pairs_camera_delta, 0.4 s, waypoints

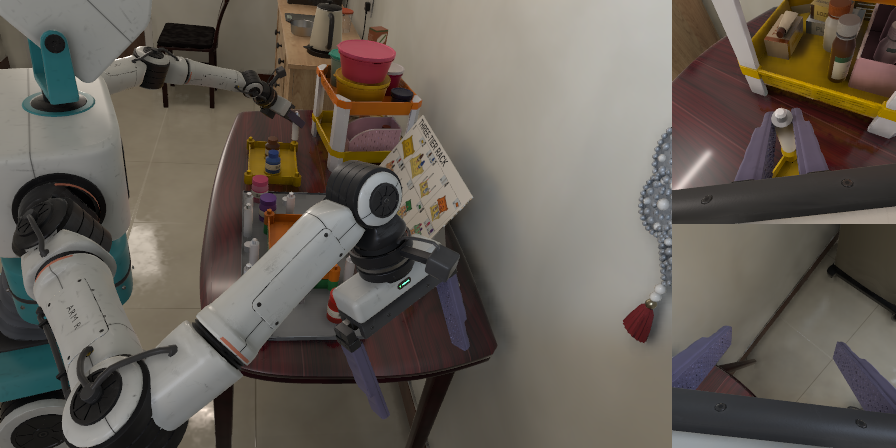R 106 183 659, 30 83 47, -78 50 -38, 128. L -125 -333 1722, 46 25 85, 71 47 -52, 20. Base. Camera 1626, 12 -81 -58

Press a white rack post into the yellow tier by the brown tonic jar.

R: position x=+0 y=+0 z=+0 rotation rx=-0.1 ry=-0.7 rz=-0.4 | L: position x=-1 y=+5 z=+3 rotation rx=-0.2 ry=+0.2 rz=+0.4 grip=-10 | base forward=+0 left=+0 turn_left=+0.0
